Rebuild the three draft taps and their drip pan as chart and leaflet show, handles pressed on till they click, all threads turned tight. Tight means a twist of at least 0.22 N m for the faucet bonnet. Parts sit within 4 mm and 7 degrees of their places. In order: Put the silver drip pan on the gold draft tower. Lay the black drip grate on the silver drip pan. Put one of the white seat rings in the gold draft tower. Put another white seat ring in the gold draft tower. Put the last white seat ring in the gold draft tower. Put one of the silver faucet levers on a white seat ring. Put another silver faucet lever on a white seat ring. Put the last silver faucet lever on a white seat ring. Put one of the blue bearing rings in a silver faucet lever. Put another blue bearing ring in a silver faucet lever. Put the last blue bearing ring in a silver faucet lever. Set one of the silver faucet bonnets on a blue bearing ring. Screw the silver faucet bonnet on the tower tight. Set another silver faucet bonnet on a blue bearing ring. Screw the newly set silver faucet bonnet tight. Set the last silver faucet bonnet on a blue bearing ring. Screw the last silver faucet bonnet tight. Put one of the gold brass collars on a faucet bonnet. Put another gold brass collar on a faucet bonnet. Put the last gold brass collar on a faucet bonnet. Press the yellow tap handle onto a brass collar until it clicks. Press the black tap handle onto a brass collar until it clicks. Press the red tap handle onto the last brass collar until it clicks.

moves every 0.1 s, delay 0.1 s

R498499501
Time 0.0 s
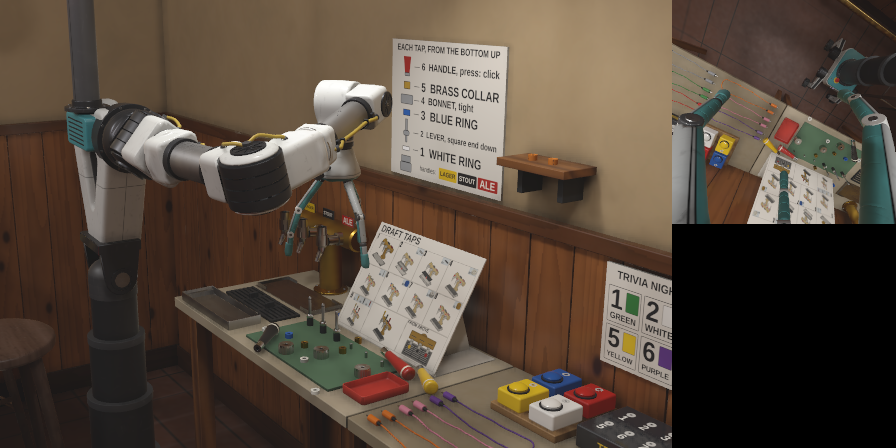C515 R497628671500600500449500586175t500404700i583548700m417548700e463574592

hold
Re495491496
R499499501e494485495
Re493479495
Re492475495
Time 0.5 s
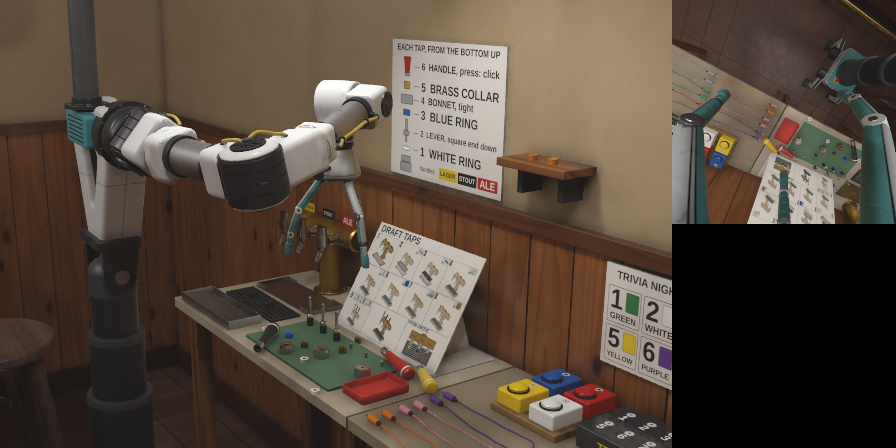C515 R497628671500600500449500586175t500404700i583548700m417548700e463573592

Re492473495
Re493472495
Re493473495
Re494475496
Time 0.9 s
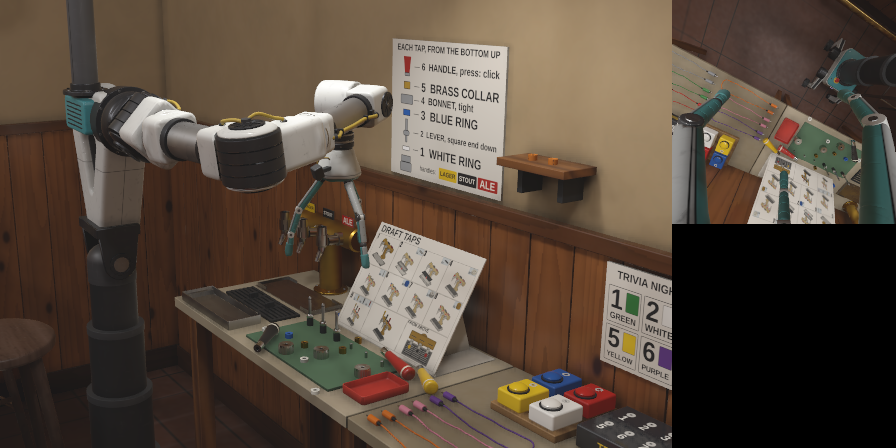C515 R497628671500600500449500586175t500404700i583548700m417548700e462566591

Re495478496
R498498501
hold
hold
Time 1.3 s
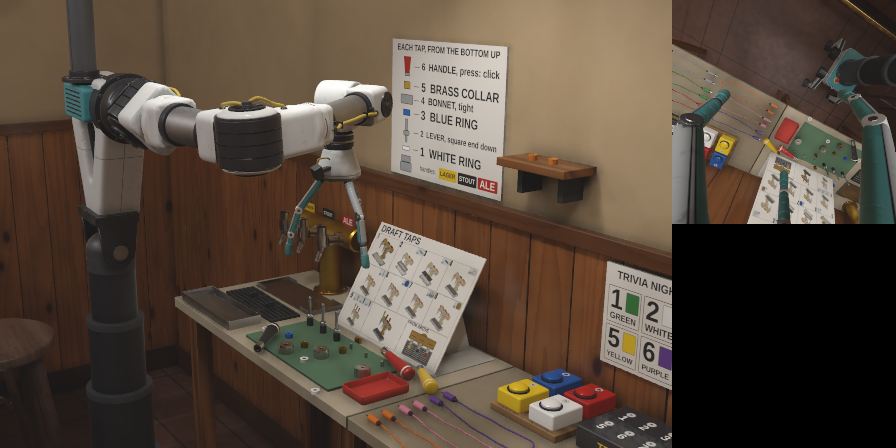C515 R497628671500600500449500586175t500404700i583548700m417548700e461559591

hold
B501501502
B503503509
B507507521
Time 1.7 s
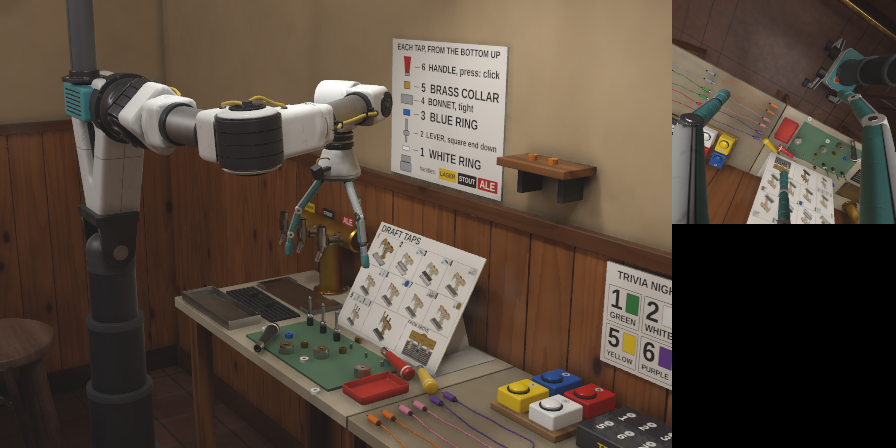C515 R497628672500600500449500586175t500404700i583548700m417548700e461559591

R499498503 B512512535
B516517548
B519520558
B522523565
